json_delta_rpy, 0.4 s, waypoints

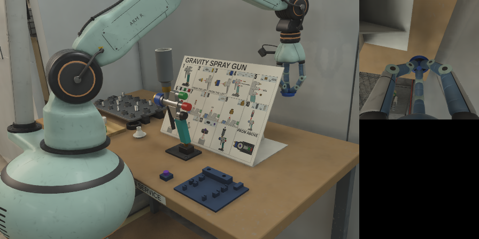R 588 -205 954, 1 0 -100, 95 -32 1, 7, tips 0 -11 146, 10 6 146, -10 6 146. Base. Camera -369 -746 1268, 62 70 -35, 73 -68 -7

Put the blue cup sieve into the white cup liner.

{"arm": {"position": {"x": -40.9, "y": 73.9, "z": 115.7}, "rotation": {"roll": 0.3, "pitch": 0.6, "yaw": 14.8}, "grip": 0.00, "thumb": {"thumb_x": 0.0, "thumb_y": 8.4, "thumb_z": -4.4}, "index": {"index_x": -10.0, "index_y": -5.1, "index_z": -5.6}, "middle": {"middle_x": 11.0, "middle_y": -6.5, "middle_z": -6.7}}}
